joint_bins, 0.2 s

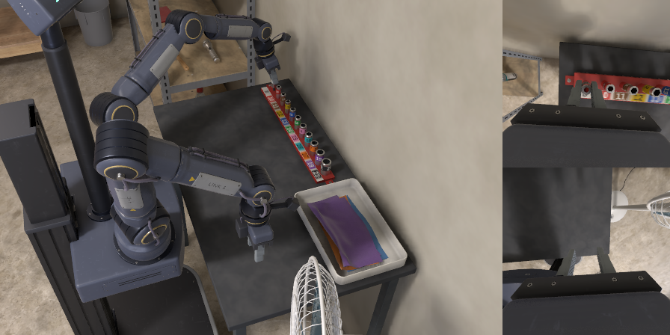R joints -20 -1 -35 124 -25 55 0, 309 -323 169, 0 0 -100, -1 -100 0, 40. L joints 22 56 -4 48 -9 54 -23, 657 459 64, 27 0 -96, 0 -100 0, 17. Torso joints 505. Base. Camera 44 -1061 1225, 23 67 -70, 94 -33 0

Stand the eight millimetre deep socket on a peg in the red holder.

128 128 128 128 128 128 128 94 128 129 128 129 128 126 128 19 128 128 128 128
